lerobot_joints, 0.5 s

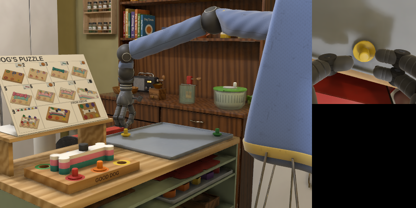R joints 101 26 -125 66 -65 20 29, 966 -295 935, 0 0 -100, -22 98 0, 31, tips 0 -28 158, 15 26 160, -15 26 160. Torso joints 767. Base. Camera -244 1116 1338, 58 -80 -15, -81 -59 1
{"j1.pos": 100.6, "j2.pos": 26.0, "j3.pos": -125.0, "j4.pos": 66.3, "j5.pos": -65.1, "j6.pos": 20.0, "j7.pos": 29.4, "grip.pos": 20, "thumb_x.pos": 0.0, "thumb_y.pos": -27.5, "thumb_z.pos": 158.2, "index_x.pos": 15.2, "index_y.pos": 25.7, "index_z.pos": 159.9, "middle_x.pos": -15.2, "middle_y.pos": 25.8, "middle_z.pos": 160.1, "t1.pos": 766.6, "forward.pos": 0.0, "left.pos": 0.0, "turn_left.pos": 0.0}

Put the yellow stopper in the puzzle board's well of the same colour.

{"j1.pos": 98.8, "j2.pos": 25.8, "j3.pos": -124.9, "j4.pos": 65.4, "j5.pos": -64.0, "j6.pos": 19.2, "j7.pos": 29.3, "grip.pos": 15, "thumb_x.pos": 0.0, "thumb_y.pos": -22.0, "thumb_z.pos": 158.2, "index_x.pos": 15.2, "index_y.pos": 21.2, "index_z.pos": 159.9, "middle_x.pos": -15.2, "middle_y.pos": 21.3, "middle_z.pos": 160.1, "t1.pos": 766.7, "forward.pos": 0.0, "left.pos": 0.0, "turn_left.pos": 0.0}
